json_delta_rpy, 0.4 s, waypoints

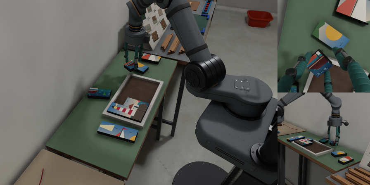R 617 -79 89, 7 0 -100, -20 -98 -1, 65. Base. Camera 57 612 756, 43 -56 -71, -80 -60 -1

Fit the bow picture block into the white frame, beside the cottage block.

{"arm": {"position": {"x": -140.0, "y": 92.3, "z": -1.9}, "rotation": {"roll": 0.2, "pitch": 1.2, "yaw": 23.0}, "grip": 0.48}, "base": {"forward": -0.2, "left": 0.0, "turn_left": 0.0}}
